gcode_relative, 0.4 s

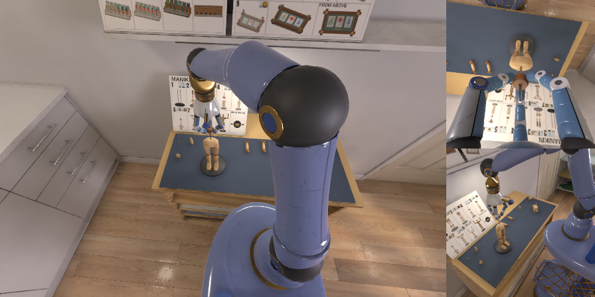R 443 247 295, 2 -2 -100, 39 92 -1, 25, tips 0 -21 146, 17 10 146, -18 10 146. Base. Camera 12 157 789, 57 5 -82, 9 -100 0

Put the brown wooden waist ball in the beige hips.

G91 G1 X-0.1 Y0.0 Z-38.3 A0.0 B0.0 C0.0 S10.3
M100 (middle) 0.4 1.1 0.0
